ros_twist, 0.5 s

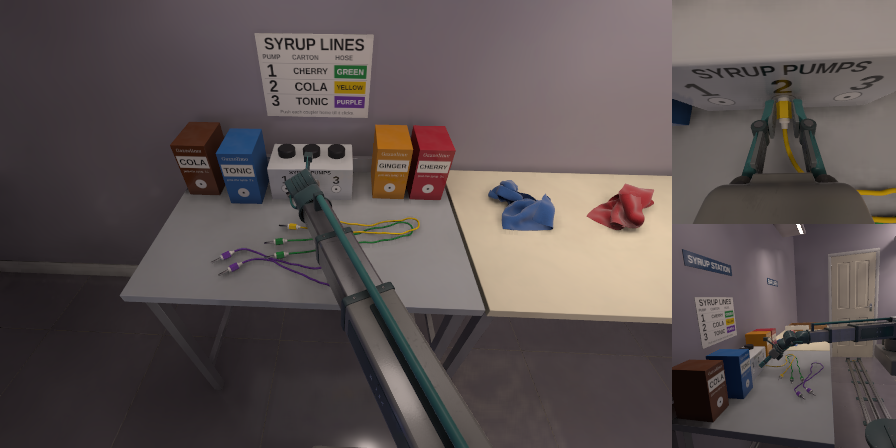R 851 287 881, 75 2 -66, 2 -100 0, 19. Base. Head 2 44. Camera 38 173 1523, 71 3 -70, 4 -100 0

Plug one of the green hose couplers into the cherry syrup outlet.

twist: {linear: {x: -0.009, y: 0.000, z: 0.019}, angular: {x: 0.00, y: -0.04, z: 0.00}}
gripper: {position: 0.030}
cmd_vel: {linear: {x: 0.000, y: 0.000}, angular: {z: 0.000}}
head: {pan: 0.00, tilt: 0.00}
